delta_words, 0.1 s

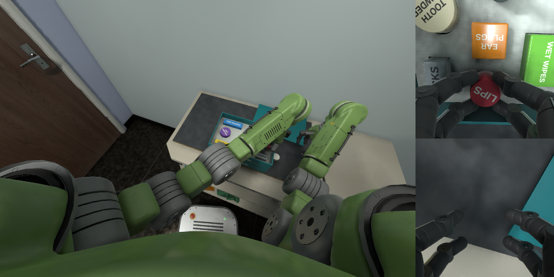R 486 620 329, 0 100 0, 1 0 100, 45, tips 19 -30 146, 18 30 147, -18 30 147, -18 -30 147. L 283 587 323, 0 100 0, 36 0 93, 14, tips 18 15 146, 18 -15 146, -18 -14 146, -18 16 146. Base. Camera 700, 0 85 52, 100 0 0

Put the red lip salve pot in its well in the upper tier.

R right 0 close 1t500500500i500500500m500500500r500500500 L right 1 down 7 tipaway 0 close 14t499494498i501509497m501509497r501490497 B500500500
